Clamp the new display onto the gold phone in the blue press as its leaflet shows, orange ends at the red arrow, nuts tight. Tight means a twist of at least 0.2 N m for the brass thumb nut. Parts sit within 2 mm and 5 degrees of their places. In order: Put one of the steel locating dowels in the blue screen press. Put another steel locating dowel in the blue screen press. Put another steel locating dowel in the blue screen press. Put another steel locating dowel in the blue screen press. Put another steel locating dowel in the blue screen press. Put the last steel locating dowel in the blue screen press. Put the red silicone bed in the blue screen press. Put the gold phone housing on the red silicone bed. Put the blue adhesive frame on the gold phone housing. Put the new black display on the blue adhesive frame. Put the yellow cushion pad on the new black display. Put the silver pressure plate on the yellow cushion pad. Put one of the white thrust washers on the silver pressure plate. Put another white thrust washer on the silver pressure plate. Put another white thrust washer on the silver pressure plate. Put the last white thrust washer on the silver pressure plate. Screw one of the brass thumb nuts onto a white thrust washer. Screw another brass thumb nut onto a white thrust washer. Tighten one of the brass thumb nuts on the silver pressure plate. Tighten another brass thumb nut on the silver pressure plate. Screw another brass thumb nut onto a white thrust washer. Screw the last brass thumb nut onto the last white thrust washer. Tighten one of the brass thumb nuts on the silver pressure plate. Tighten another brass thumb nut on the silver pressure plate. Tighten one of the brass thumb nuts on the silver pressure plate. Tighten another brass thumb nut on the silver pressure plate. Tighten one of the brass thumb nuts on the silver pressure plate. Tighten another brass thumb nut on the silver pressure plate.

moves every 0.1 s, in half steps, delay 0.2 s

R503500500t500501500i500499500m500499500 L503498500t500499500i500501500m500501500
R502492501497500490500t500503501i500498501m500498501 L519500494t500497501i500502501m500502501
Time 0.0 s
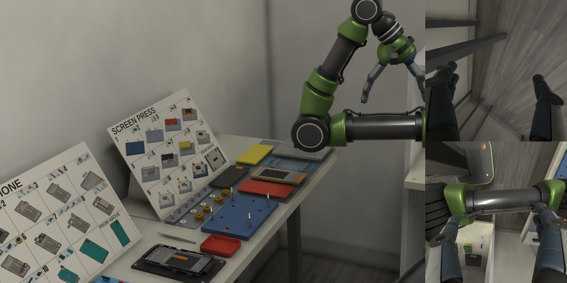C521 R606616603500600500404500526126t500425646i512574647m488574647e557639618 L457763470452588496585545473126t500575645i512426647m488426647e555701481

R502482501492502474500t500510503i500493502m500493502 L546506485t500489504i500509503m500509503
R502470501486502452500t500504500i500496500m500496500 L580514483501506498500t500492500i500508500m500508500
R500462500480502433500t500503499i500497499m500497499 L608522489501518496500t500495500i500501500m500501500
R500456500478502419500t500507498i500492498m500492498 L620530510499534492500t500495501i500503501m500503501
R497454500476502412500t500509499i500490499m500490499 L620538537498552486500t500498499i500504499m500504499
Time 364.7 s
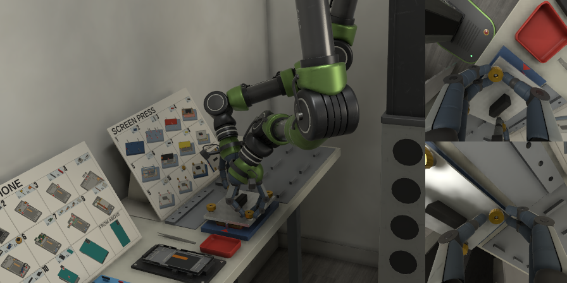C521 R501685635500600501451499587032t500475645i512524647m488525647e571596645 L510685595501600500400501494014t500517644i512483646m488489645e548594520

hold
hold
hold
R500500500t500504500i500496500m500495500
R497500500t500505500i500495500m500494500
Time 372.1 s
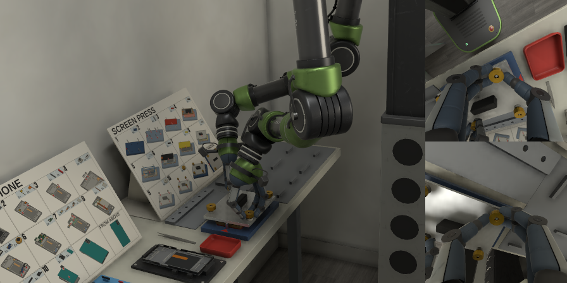C521 R501685635501600500506500600015t500482644i512514645m488515646e581598645 L510685595501600500410501457014t500519644i512485647m488489645e547596526

R503498500502530501500 L504498495502530501500
R503498500500496500500 L503498500500496500500
hold
Ri500488495m500482493 Lt500479491m500510495
hold
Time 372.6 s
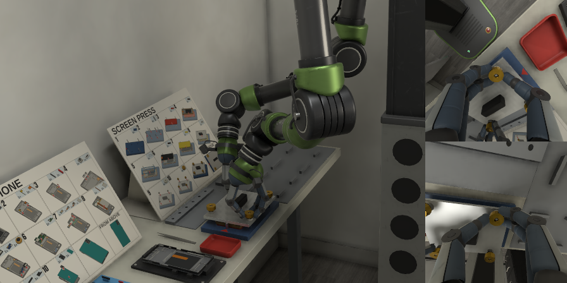C521 R500685635501600500525499597014t500482644i512512645m488515646e585598645 L510685595501600500403501474014t500518644i512485647m488490645e547595523

R504498498
R504498498500500500500 L504498498500502500500
R504498498500510500500 L503498500500512500500
R504498498500522500500 L503498500500522500500
R504498498500532500500 L502498497502532501500
R504498498500534500500 L502498497502534501500i500524489m500509496
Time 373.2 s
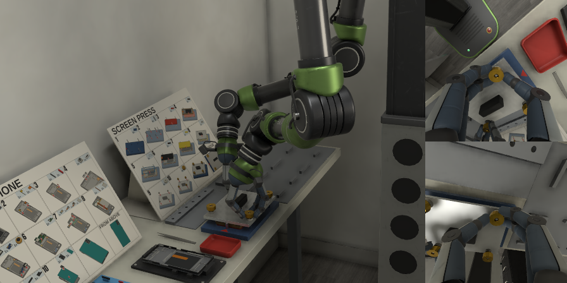C521 R500685635501600500525499597014t500482644i512513645m488516646e585598645 L510685595502600499403501474014t500518644i512484647m488490645e547595523

R506498499500526500500 L502498497500526500500
Rm500481491
Li500526488m500507497
hold
hold
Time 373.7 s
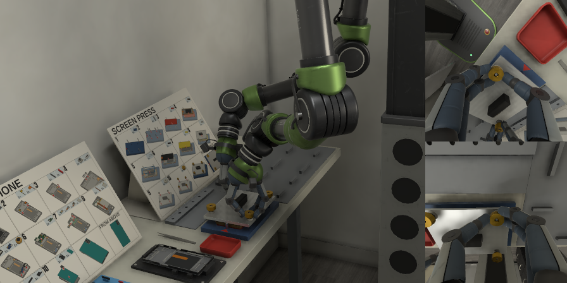C521 R500685635501600500542499591014t500482644i512511645m488516646e587599645 L510685595502600499400502492013t500517644i512483647m488492644e548595521

L502498494502516501500
L502498494502532501500
L502498494500544500500
L502498494499546502500t500481492i500528487m500505498
L503498492499548502500
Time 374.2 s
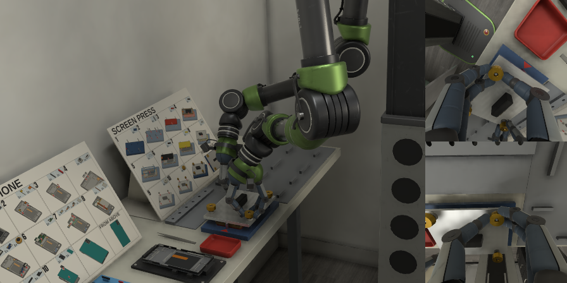C521 R500685635501600500542500591014t500482644i512511645m488516646e587599645 L510685596502600500400502503012t500517644i512483647m488493644e549594520

R507498498500500500500 L502500491502546501500
Ri500490495m500480491 L502500491502532501500i500530485m500503498
hold
L500498493499506502500
hold
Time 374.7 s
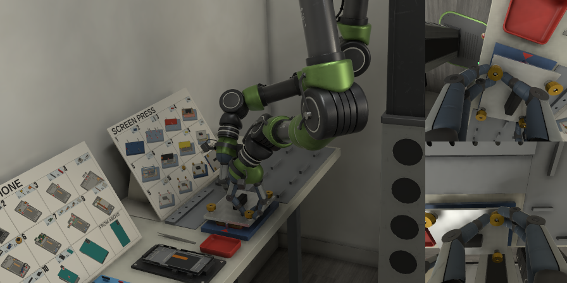C521 R500685635501600500542500591014t500482644i512511645m488516646e587599645 L511685596501600500405501532011t500516644i512482648m488494644e551593516

hold
hold
L501498498500500500500i500531485m500502500
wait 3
L501500498
hold
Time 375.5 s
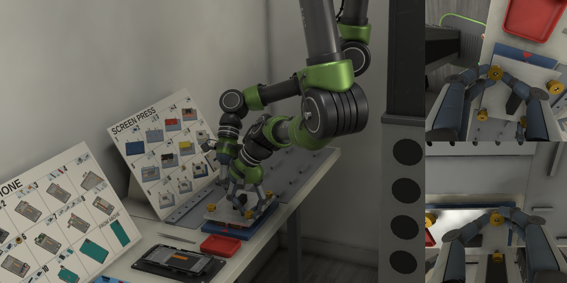C521 R500685635501600500542500591014t500482644i512512645m488516646e587599645 L511685596502600500406502533011t500516644i512482648m488494645e551593516

hold
L501498498
Lt500488495i500522490m500501499
Lt500496499i500507498m500501500
Ri500491496m500479490 Lt500501500i500499500m500499500
Lt500502500i500498500m500498500
Lt500503500i500498500m500496500
Lt500505500i500497499m500494500
Lt500508501i500495499m500483501
Lt500505501i500497499m500481502
Lm500486502
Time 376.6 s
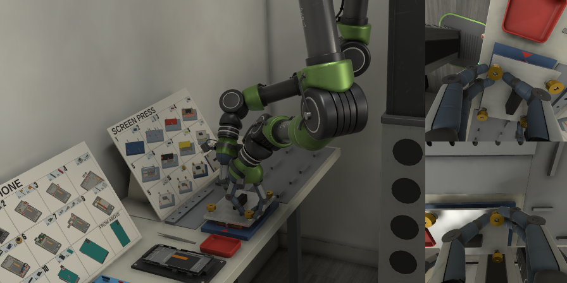C521 R500685635501600500542500591014t500482644i512512645m488516646e587599645 L511685596501600499406501533021t500521644i512477647m488489645e551593516

Lm500496501
L504498498m500501500
L503498490i500501500
L502498484500492500500
L502498484500452500500t500501500m500501500
